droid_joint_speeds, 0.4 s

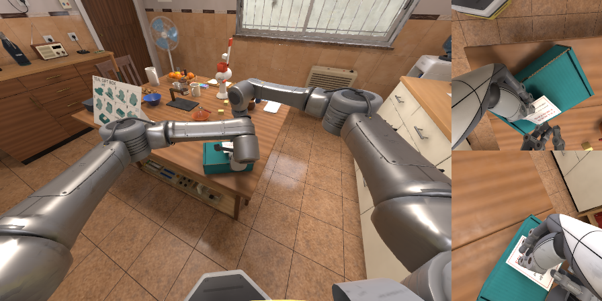R joints 81 39 -76 68 -92 84 -45, 699 -78 120, 4 57 -82, 2 -82 -57, 5, tips 17 40 134, 25 61 135, 7 62 135, -11 43 71. L joints 78 19 -74 94 -135 90 90, 611 -78 106, 95 1 -32, 32 0 95, 0, tips 17 -43 134, 26 -54 136, 6 -55 134, -11 -47 60. Torso joints 650. Base. Head -5 44. Camera 138 -8 591, 71 -6 -70, -8 -100 0

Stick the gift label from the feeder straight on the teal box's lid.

[-0.04, -0.06, -0.02, -0.04, -0.04, -0.06, 0.01, 0.95, 0.000, 0.000, 0.000, 0.000, 0.000, 0.000, 0.000, 0.000, 0.000, 0.000, 0.000, 0.000, 0.00, 0.00, 0.00, 0.00, 0.00, 0.00, 0.00, 1.00, 0.000, -0.002, 0.000, 0.000, 0.000, 0.000, 0.000, 0.000, 0.000, 0.000, 0.000, 0.000, 0.000, 0.000, 0.000, 0.000, 0.00, 0.00]
